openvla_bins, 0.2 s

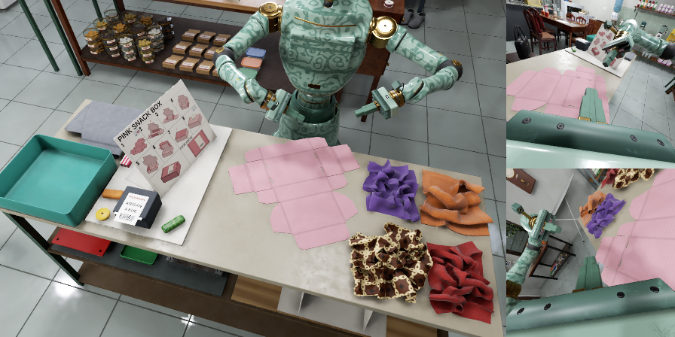R 174 -185 1320, 88 42 22, -44 90 5, 0. L 378 -198 1294, -92 37 11, -22 -75 62, 0. Base. Camera 1927, 0 -62 -78

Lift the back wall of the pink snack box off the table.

118 143 124 84 78 144 0 114 135 134 102 171 125 0 128 128 128
